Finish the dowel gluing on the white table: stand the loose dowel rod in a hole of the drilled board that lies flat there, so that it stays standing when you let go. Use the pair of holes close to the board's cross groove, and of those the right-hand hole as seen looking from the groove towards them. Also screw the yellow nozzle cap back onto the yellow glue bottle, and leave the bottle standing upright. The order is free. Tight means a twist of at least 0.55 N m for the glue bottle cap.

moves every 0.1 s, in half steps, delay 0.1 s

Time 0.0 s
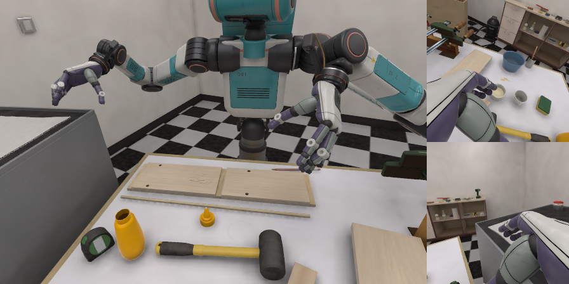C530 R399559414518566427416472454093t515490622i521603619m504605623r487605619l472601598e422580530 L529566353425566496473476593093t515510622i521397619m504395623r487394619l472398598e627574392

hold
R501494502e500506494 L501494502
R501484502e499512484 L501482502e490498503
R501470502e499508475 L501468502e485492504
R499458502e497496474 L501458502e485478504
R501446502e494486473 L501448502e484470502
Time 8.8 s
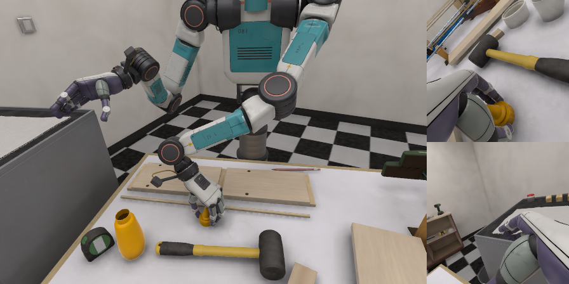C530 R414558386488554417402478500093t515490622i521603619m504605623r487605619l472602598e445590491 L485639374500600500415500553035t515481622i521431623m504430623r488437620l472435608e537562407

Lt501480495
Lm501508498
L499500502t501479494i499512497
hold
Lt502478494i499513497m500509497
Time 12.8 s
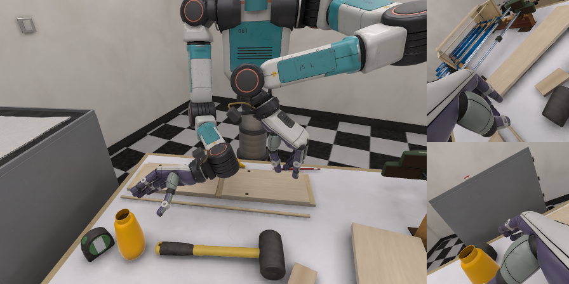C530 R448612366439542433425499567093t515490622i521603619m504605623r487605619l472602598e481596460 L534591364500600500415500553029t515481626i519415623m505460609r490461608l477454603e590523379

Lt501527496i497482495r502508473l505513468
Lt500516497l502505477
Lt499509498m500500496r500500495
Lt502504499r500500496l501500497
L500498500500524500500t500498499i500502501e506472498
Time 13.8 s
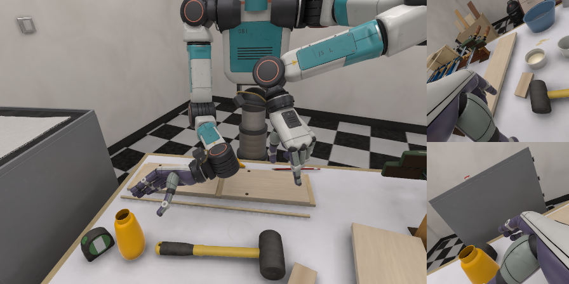C530 R448612366439542433425499567093t515490622i521603619m504605623r487605619l472602598e481596460 L534591364500600500483500599047t515497622i515407621m506464587r492469579l482468571e606513382

L500498500500608500500t500497500i500501501e594472538
L502500501500608500500t500498500i500502500e580468539
L501498502501608502500i500501500
L501500502501606502500i500502500e532446524
L499498498501588504500i500502501
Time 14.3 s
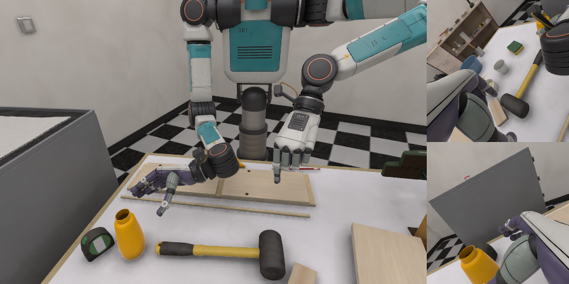C530 R449612366439542433425499567093t515490622i521603619m504605623r487605619l472602598e481596460 L534591365501600500575499566041t515493622i515411622m506464587r492469579l482468571e623503390

L498496494501556504500
L499496496501530502500
L500498500500522500500
L500498500500522500500e467458495
L500498500502522499500e472470496
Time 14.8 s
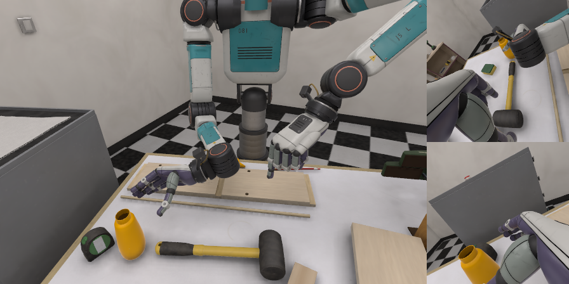C530 R449612366439542433425499567093t515490622i521603619m504605623r487605619l472602598e481596460 L534591365500600500594500535040t515493622i515412622m506464587r492469579l482468571e616490389

L502500499500520500500e487488498
L501500498498520501500e504508499
L500500500500522500500e516530499
L499500502500524500500
L499500502500536500500
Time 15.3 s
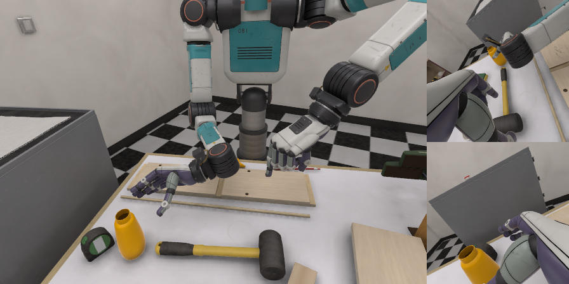C530 R448612366439542433425499567093t515490622i521603619m504605623r487605619l472602598e481596460 L533591364500600500599500516040t515493622i515412622m506464587r492469579l482468571e618494389

L502498499500554500500
L502498499500564500500e512574497
Re500500500 L501498502500574500500
L499500502500590500500
L500500500500604500500e432530467
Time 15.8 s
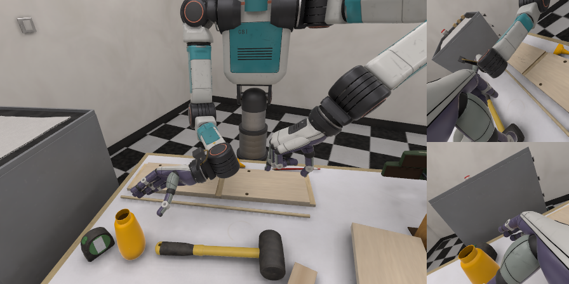C530 R448612366439542433425499567093t515490622i521603619m504605623r487605619l472602598e481596460 L534590364500600500588500453040t515493622i515412622m506464587r492469579l482468571e618512387

L500502500500608500500
L502504514495592506500
L513518546487554514500e512508505
L522526571482526524500e563506525
L521530581481516528500e577516536
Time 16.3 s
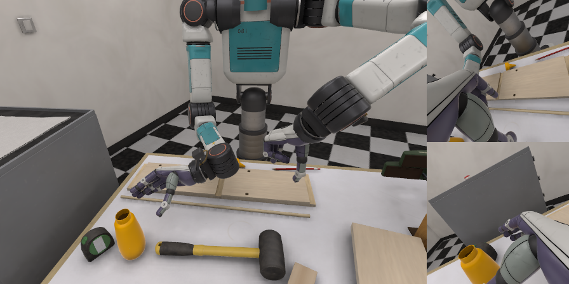C530 R449612366439542433425499567093t515490622i521603619m504605623r487605619l472602598e481596460 L536594373488599493540499409040t515493622i515412622m506464587r492469579l482468571e614517385

L509532583482514530500e571520538
L501532583482514530500e560522537
L496536588482514530500e549528534
L490538590482514530500e540528530
L485540592484514530500
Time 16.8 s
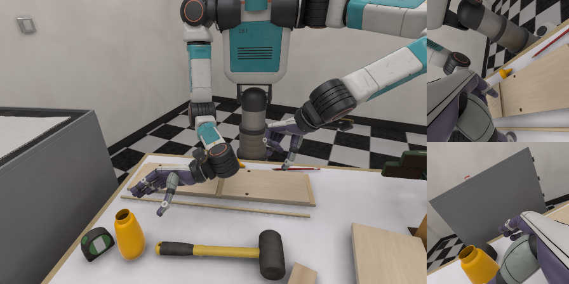C530 R449612366439542433425499567093t515490622i521603619m504605623r487605619l472602598e481596460 L535604395459589480529492405040t515493622i515412622m506464587r492469579l482468571e629524394

L479542593484514530500
L473544595482514530500
L471544594483514528500
L466544593483512528500
L462544594485512527500
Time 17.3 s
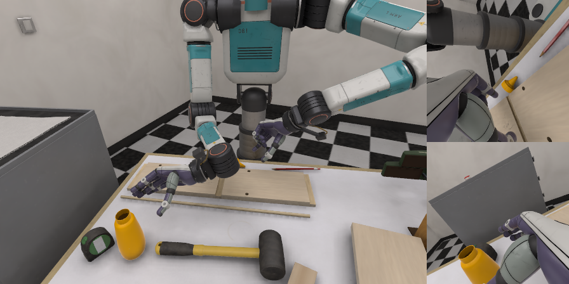C530 R448612366439542433425499567093t515490622i521603619m504605623r487605619l472602598e481596460 L526615420435571473520482404040t515493622i515412622m506464587r492469579l482468571e630537398

L461544595484512525500
L459544591484512523500
L467536572487510520500
L483518536
hold
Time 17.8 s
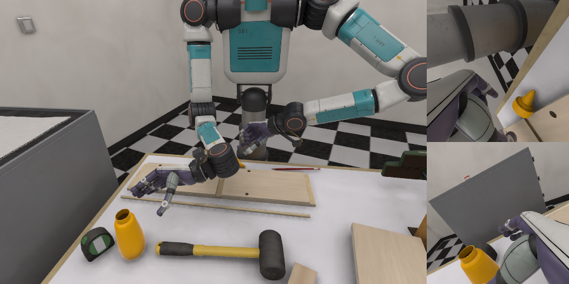C530 R449612366439542433425499567093t515490622i521603619m504605623r487605619l472602598e481596460 L517624440420554473516475404040t515493622i515412622m506464587r492469579l482468571e627558407

hold
hold
hold
L491518496500498500500t500501500i500501500
L480534495500494500500t500498500i500502500
L477538494500494500500t500497500i500505501l500500499
